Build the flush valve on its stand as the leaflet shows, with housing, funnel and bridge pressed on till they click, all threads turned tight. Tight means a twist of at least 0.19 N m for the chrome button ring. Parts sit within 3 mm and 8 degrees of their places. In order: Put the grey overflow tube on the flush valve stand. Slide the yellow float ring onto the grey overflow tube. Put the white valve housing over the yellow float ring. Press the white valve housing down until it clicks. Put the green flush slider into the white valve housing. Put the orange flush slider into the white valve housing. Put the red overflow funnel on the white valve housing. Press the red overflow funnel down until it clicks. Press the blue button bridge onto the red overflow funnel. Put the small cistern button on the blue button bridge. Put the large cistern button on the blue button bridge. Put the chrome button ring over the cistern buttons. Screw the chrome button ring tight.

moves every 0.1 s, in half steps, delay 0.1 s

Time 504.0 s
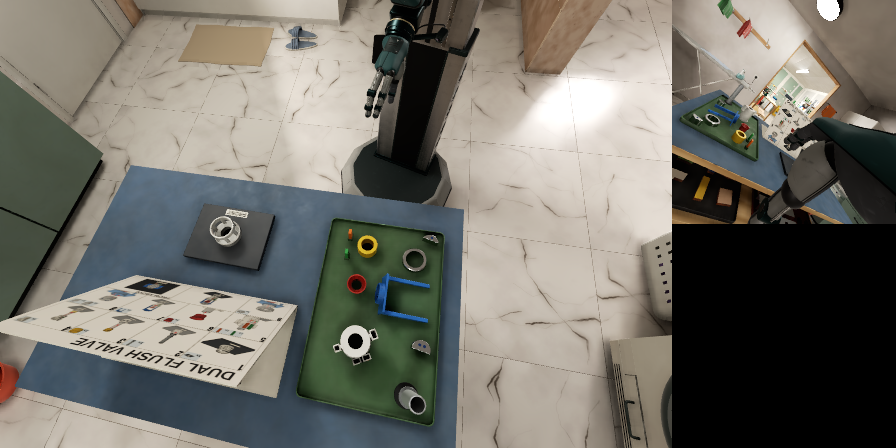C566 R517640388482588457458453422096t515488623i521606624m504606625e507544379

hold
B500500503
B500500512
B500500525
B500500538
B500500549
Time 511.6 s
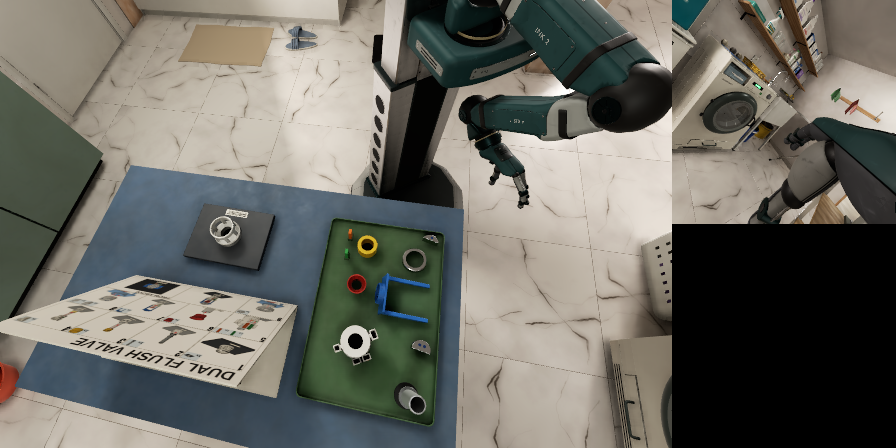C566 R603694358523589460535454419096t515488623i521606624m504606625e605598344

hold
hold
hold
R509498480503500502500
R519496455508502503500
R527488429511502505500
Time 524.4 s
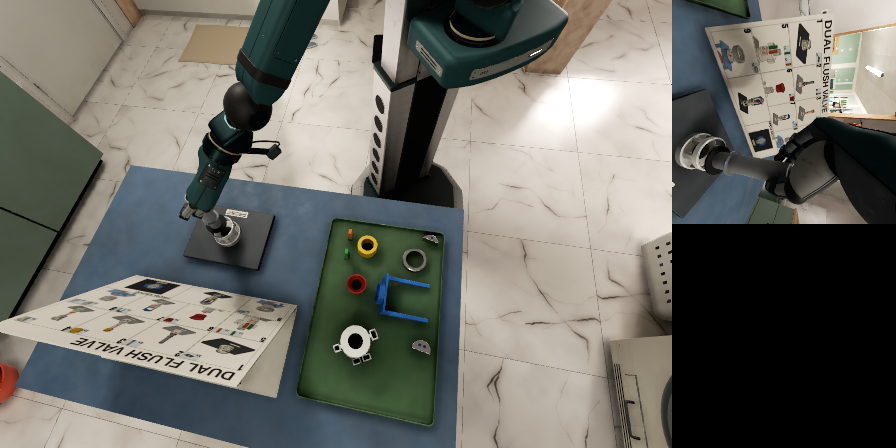C566 R419634325434574516476500403021t515527624i521563626m504563625e514537384

R502518501
R502520501499500497500
R500520500
hold
R501518503501500498500
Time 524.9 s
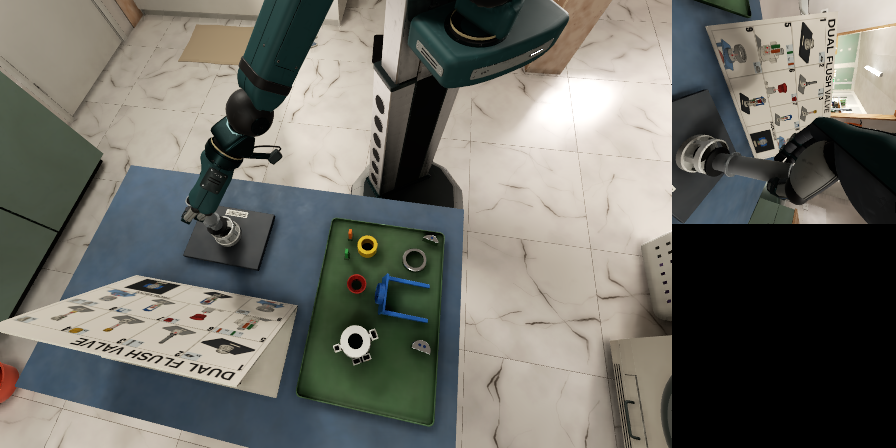C566 R420636325434574516476499403021t513527624i521563625m504564624e513538383

hold
hold
R499506502t506519494m500493498
R499496502
R499486502
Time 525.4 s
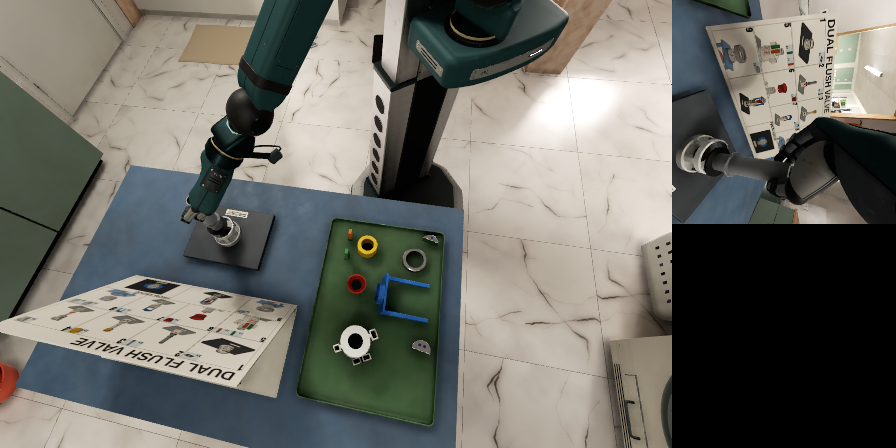C566 R419636325434574516476500403021t515527624i521563626m504564625e514538384

R501478503
R502482501
hold
hold
Rt501519495i499486495
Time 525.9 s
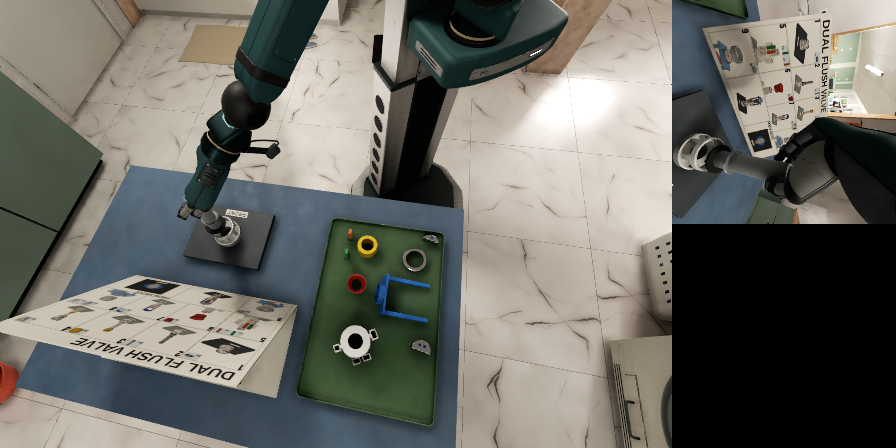C566 R419633325435574516476500403021t517527624i521563626m504563625e515536384

R500500500501500498500
R498502499502502494500
R498506496502504489500
R498512496502502489500
R499520497502502494500
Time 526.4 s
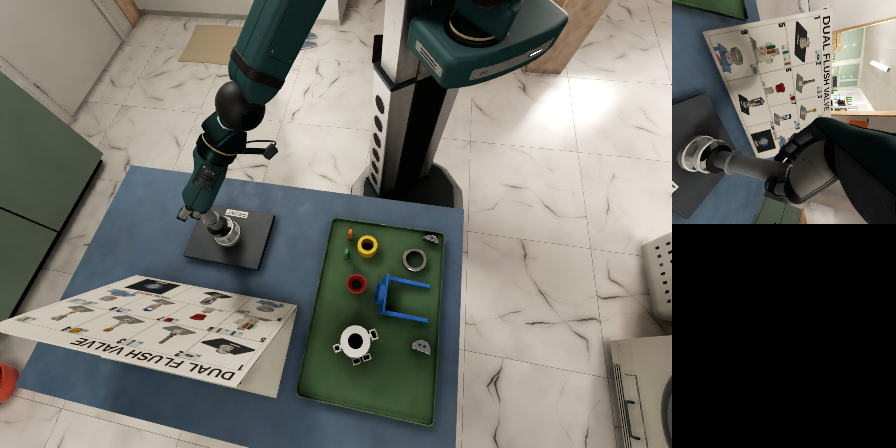C566 R419634325440578518475503403021t516527624i521563625m504563625e514538384

R501524498
R501524498
R501514498
hold
R502500501
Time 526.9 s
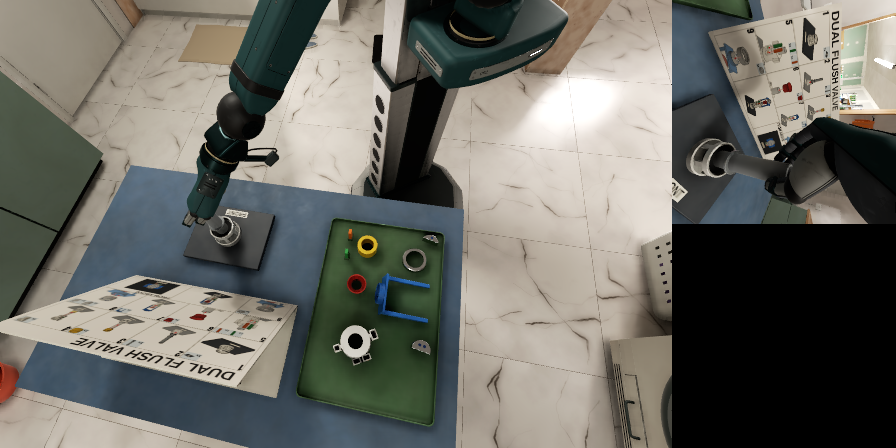C566 R419639324441578519474503403021t516527624i521563625m504563625e512540382

hold
R500502500
R500510500
R500520500
R500524500
R500522500t501515496i499490497m500496499
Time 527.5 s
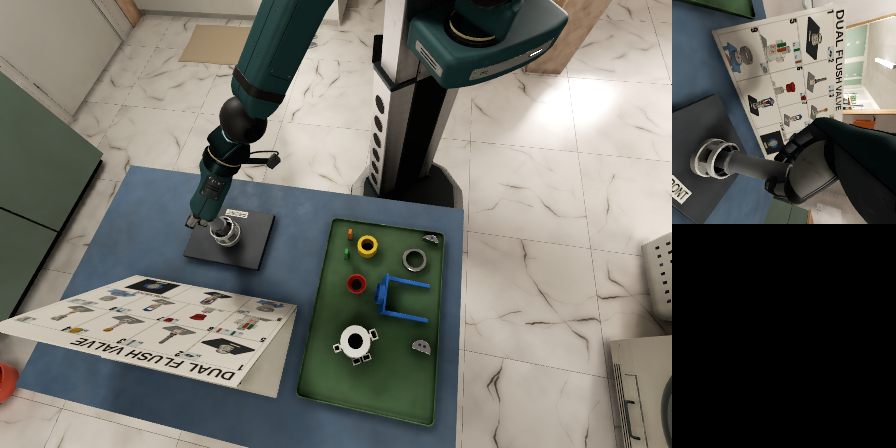C566 R419643324441578519474503403021t516527624i521563625m504563625e511542382

R500514500t500505499i500496499m500499500
Rt500499500i500501500m500501500
Rt501497500i500503500m500503500
R500504500t501495500i500505500m500505500
Rt500488500i500515500m500514500
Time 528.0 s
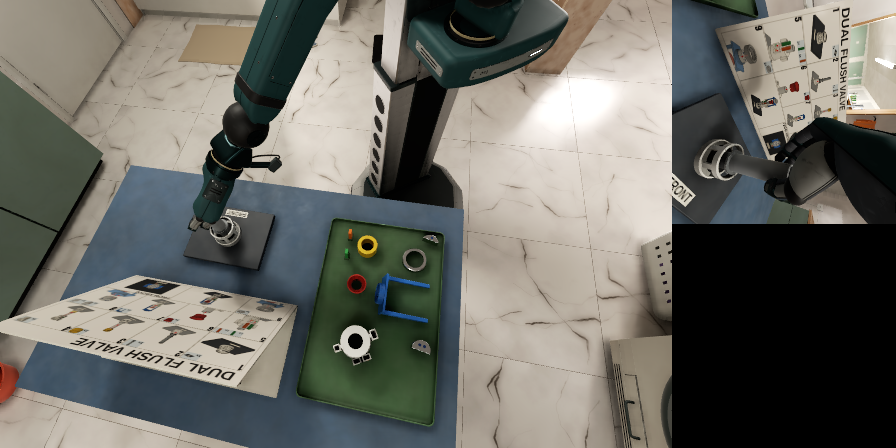C566 R419645324441578519474504403027t516523625i521566626m504566625e511543381

Rt499491500i500513500m500512500
Rt499495500i500508500m500508500
hold
Rt500501500i500499500
R500496500
R500480500
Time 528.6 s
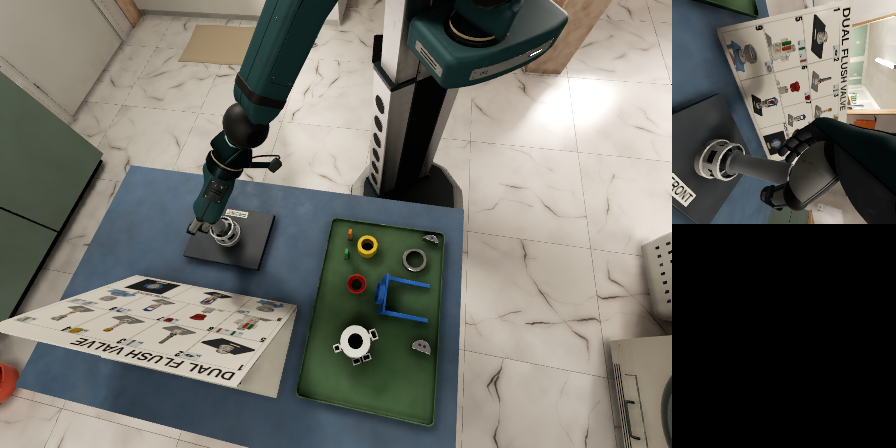C566 R419645324441578519474504403047t515516625i521578626m504577625e511543381

R504464501t500495500i500506500m500506500
R526472498500498500500t500490500i500510500m500510500
R552490494500494500500
R578512492500492500500
R593526491500490500500
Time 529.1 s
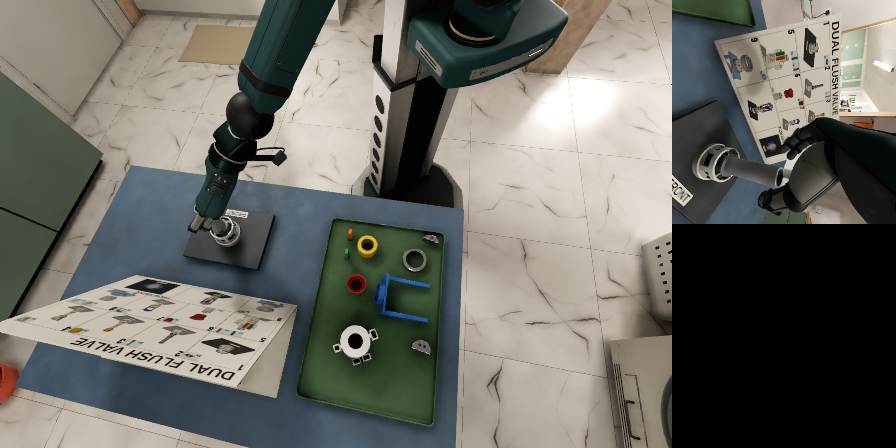C566 R427639324440578517477503403064t515507625i521586626m504586625e517536382

R602532489498488499500
R603534491498488499500
R603534491500486500500
R603532488500486500500
R603532488498486499500
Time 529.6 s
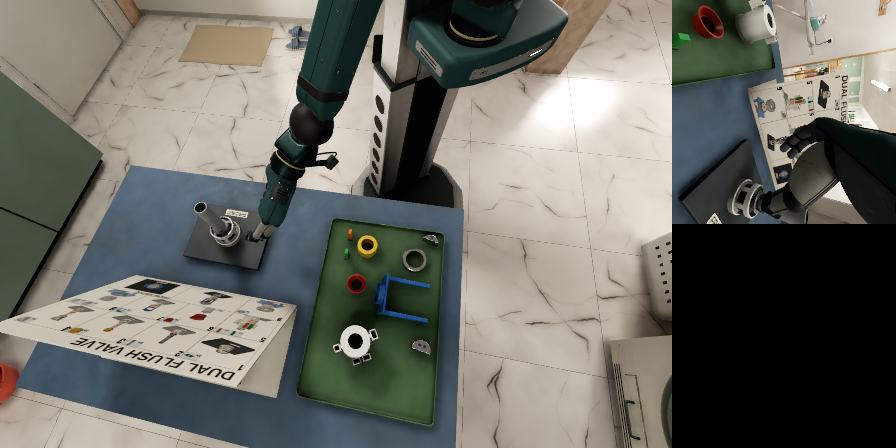C566 R455648321438578509489502401066t515506625i521587626m504587625e525531379

R604534489498486499500
R604534489500484500500
R604534489500482500500
R604534489498482499500
R604534489498482499500
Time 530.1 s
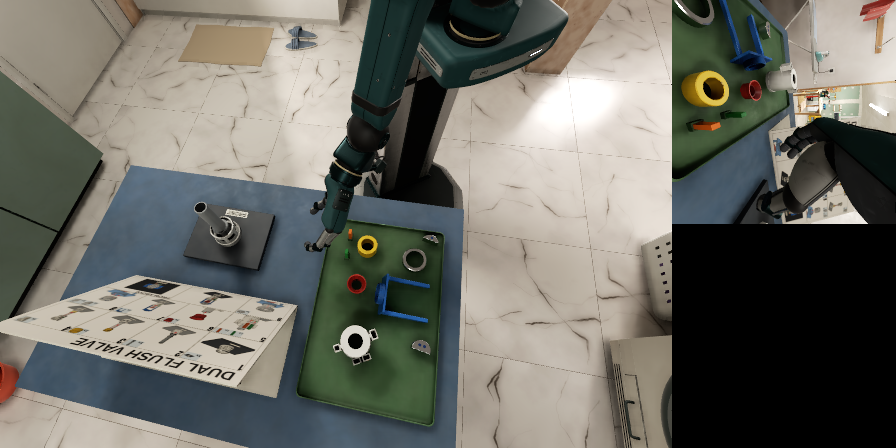C566 R482657318437578499504501400066t515506625i521587626m504587625e532532372

R603534491498480499500
R596536490500482500500
R571538492501486498500
R545538494501492498500
R522524496498496499500
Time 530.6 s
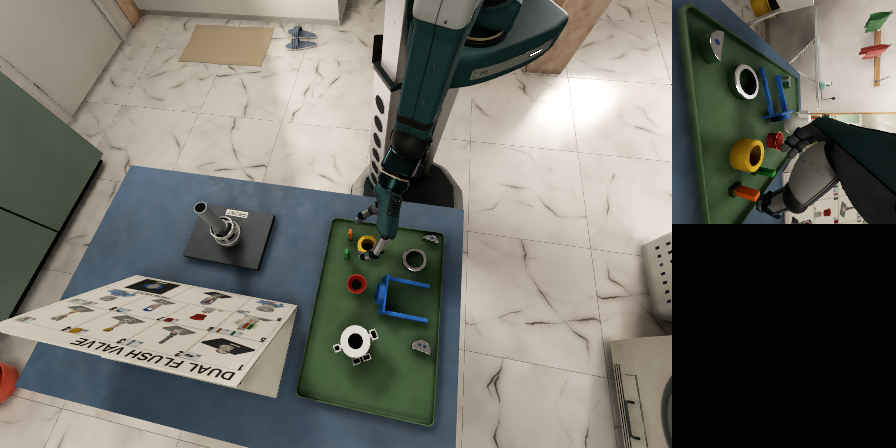C566 R505667316439578489519501402066t515506625i521587626m504587625e537537363

hold
hold
hold
R500514500
R500530500
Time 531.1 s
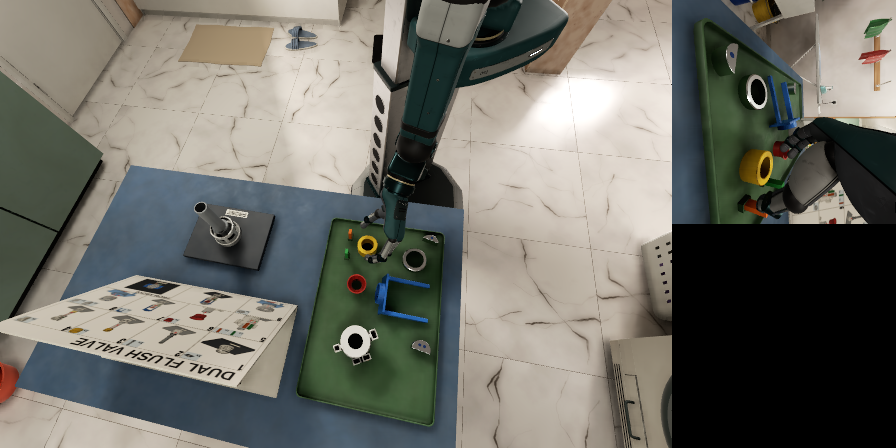C566 R507669315439578488520500402066t515506625i521587626m504587625e537539362

R500538500
R501536498
R500522500
R502508501
hold
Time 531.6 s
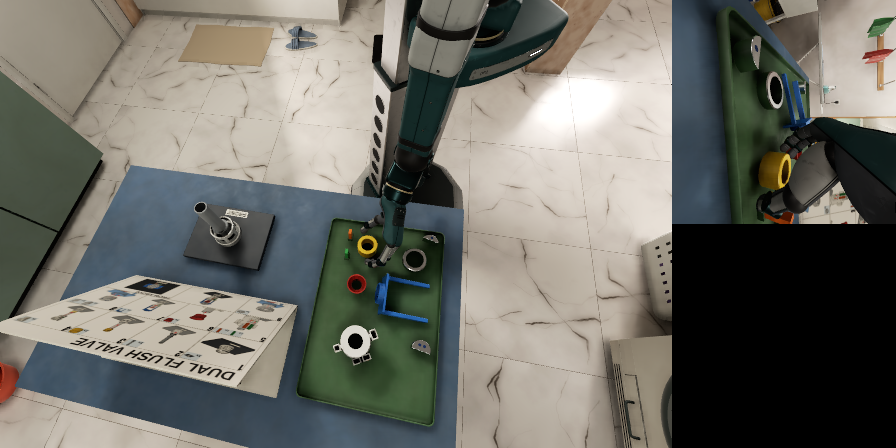C566 R507677315439578488520500402066t515506625i521587626m504587625e534546358

Rt500505500i500497500m501495500
hold
Rt500505500i500496500m500495500
Rt500504500i500496500m500495500
Rt500504500i500496500m500495500
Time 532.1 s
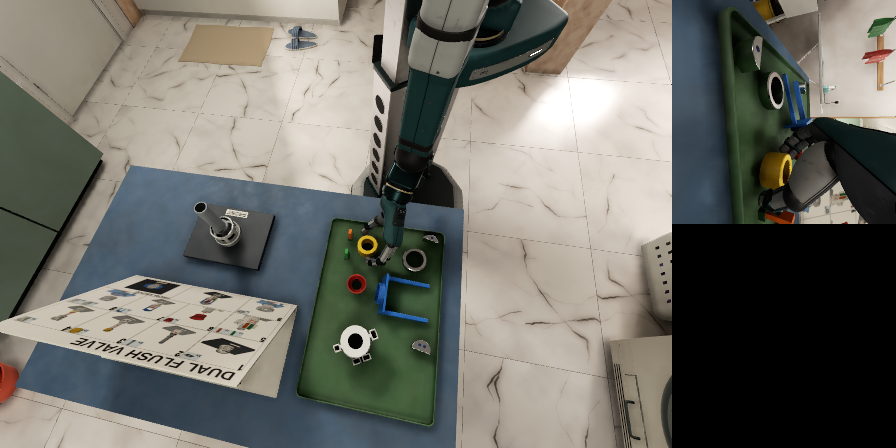C566 R507677315439578488520500402056t515511625i521583626m504581625e535546358

Rt500504500i500496500m500495500
Rt500504500i500495500m500495500
Rt500504500i500495500m500495500
Rt500504500i500495500m500495500
Rt500504500i500494500m500495500
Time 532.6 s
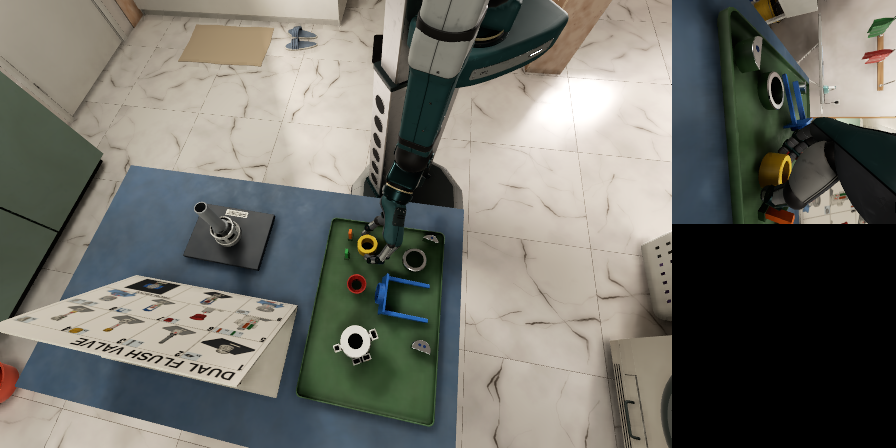C566 R507677315439578488520500402044t516516625i521576626m504574625e535546358

Rt500499500i500494500m500501500
Rt500501500i500498500m500499500
Rt500508499i500496499m500498499
Rt501516497i500493498m500495498
Rt501518497i500490498m500494499
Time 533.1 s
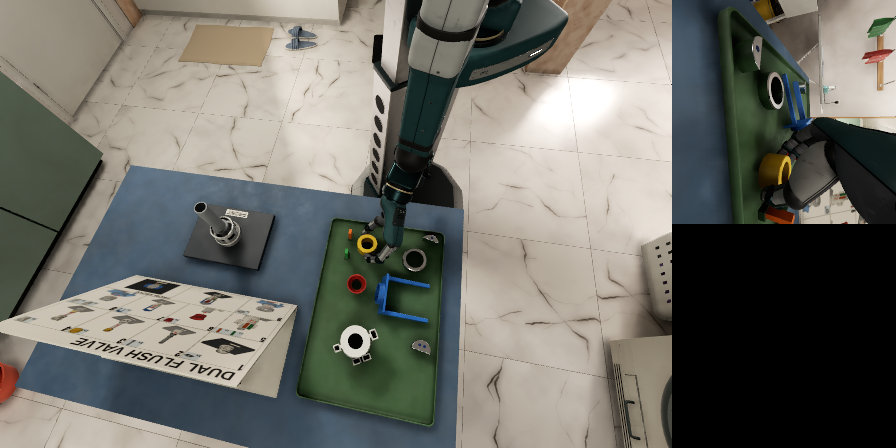C566 R507677315439578488520500402041t515517625i521573626m504573625e535546358

Ri500490498m500495499
Rt501517497i500489498m500494499
hold
hold
R500478500
R500454500
